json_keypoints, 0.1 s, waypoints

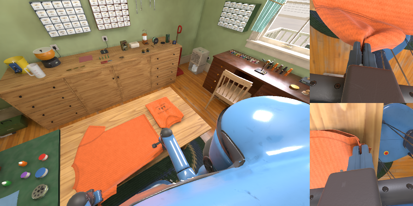R 329 -255 67, -1 0 -100, -99 -16 1, 4. L 244 236 122, 9 0 -100, 0 -100 0, 7. Base. Head -29 49. Camera 74 -37 946, 59 -32 -74, -48 -88 -1
{"right": {"points": [329.7, -254.7, 187.3, 340.3, -253.2, 67.2, 317.0, -257.0, 67.4]}, "left": {"points": [234.1, 235.8, 241.3, 244.4, 222.8, 121.7, 244.4, 249.4, 121.8]}, "base": [0.0, 0.0, 0.000], "head": [-0.500, 0.849]}

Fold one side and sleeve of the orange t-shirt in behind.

{"right": {"points": [346.7, -255.5, 201.2, 354.2, -254.0, 81.0, 333.9, -256.7, 81.4]}, "left": {"points": [278.9, 235.7, 272.9, 289.5, 221.7, 153.4, 289.5, 249.4, 153.4]}, "base": [-0.3, -0.6, -0.001], "head": [-0.504, 0.853]}
